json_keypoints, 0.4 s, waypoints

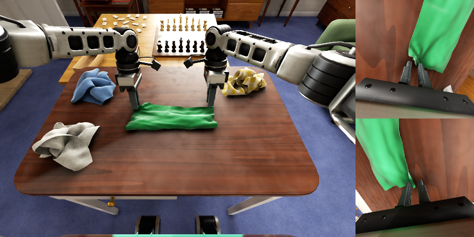R 505 -117 823, -31 0 -95, 95 0 -31, 16. L 492 151 822, -32 0 -95, -95 0 32, 16. Base. Head 0 54. Camera 113 0 1260, 58 0 -81, 0 -100 0
{"right": {"points": [541.6, -116.5, 936.8, 487.6, -117.1, 828.1, 522.0, -117.0, 817.0]}, "left": {"points": [530.1, 151.2, 935.5, 475.0, 150.8, 827.4, 509.6, 150.8, 815.9]}, "base": [0.0, 0.0, 0.000], "head": [0.000, 0.948]}

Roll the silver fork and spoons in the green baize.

{"right": {"points": [542.5, -116.5, 937.1, 489.5, -117.2, 828.0, 524.0, -117.0, 817.2]}, "left": {"points": [528.9, 152.2, 936.2, 475.7, 151.8, 827.1, 510.5, 151.8, 816.3]}, "base": [-0.1, 0.0, 0.000]}
